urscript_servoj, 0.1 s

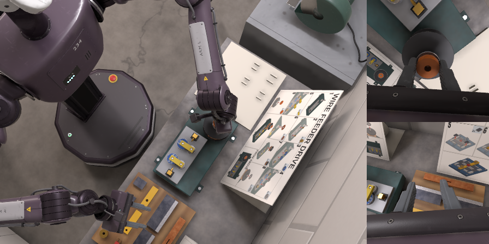R joints 66 80 -61 124 -52 -17 -74, 542 -250 219, 68 25 -69, 35 -94 0, 40. L joints 117 18 -133 83 -58 30 -164, 561 138 131, 0 0 -100, -68 74 0, 37. Torso joints 724. Base. Camera 633 -167 1401, -13 18 -97, 82 57 0
servoj([1.1552, 1.3915, -1.0679, 2.1682, -0.9138, -0.2975, -1.2913]) # right
rq_move(161) # right
servoj([2.0480, 0.3098, -2.3280, 1.4515, -1.0151, 0.5158, -2.8550]) # left
rq_move(170) # left
set_torso([0.724])
set_base([0.000, 0.000, 0.0000])

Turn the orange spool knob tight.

servoj([1.1557, 1.3905, -1.0678, 2.1681, -0.9149, -0.2981, -1.2907]) # right
servoj([2.0564, 0.3030, -2.3452, 1.4544, -0.9986, 0.5254, -2.9336]) # left
rq_move(135) # left
set_base([0.000, 0.000, 0.0002])
